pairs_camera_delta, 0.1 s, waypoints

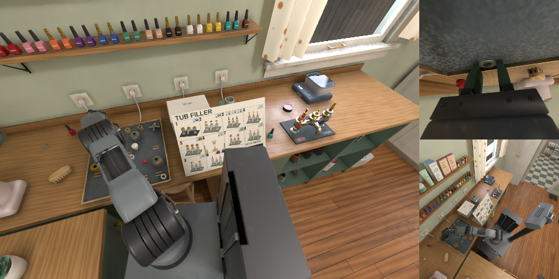R -613 21 888, -48 64 60, 28 76 -59, 30. Base. Head -95 52. Camera 739, 0 -62 -79

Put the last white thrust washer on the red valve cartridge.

position x=+5 y=-6 z=-9 rotation rx=-0.1 ry=-0.1 rz=-0.7 grip=-2 | base forward=+1 left=+0 turn_left=+0.0 | head pan=+0.1 tilt=+0.0
